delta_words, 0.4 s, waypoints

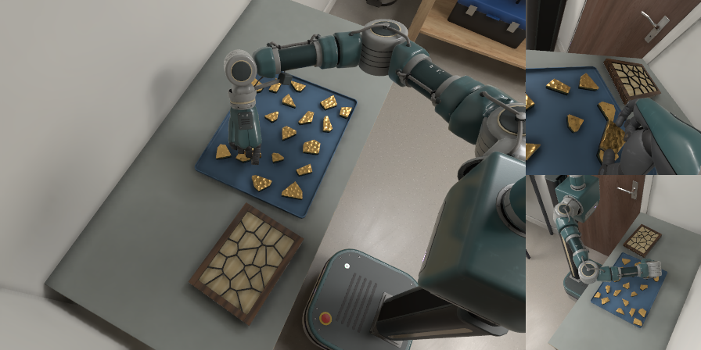R -23 846 462, 0 100 0, 10 0 -99, 24, tips 17 21 107, 17 74 108, 7 45 63, -10 42 56, -22 42 51. Base. Camera 1759, 0 91 42, 100 0 0

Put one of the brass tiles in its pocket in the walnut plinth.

R down 1 near 115 ccw 29 close 15t500514496i503485494m500500500r500499501l500500500 B500500500
